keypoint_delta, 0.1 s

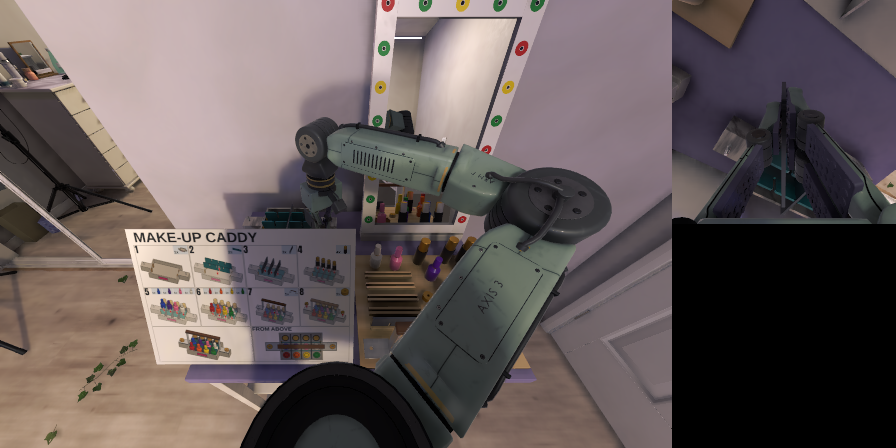R -33 431 425, 0 100 -1, -83 -1 -56, 3. Base. Camera 555, 0 70 72, 100 0 0

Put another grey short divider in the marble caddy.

R454496520496501497500501508 B500500500
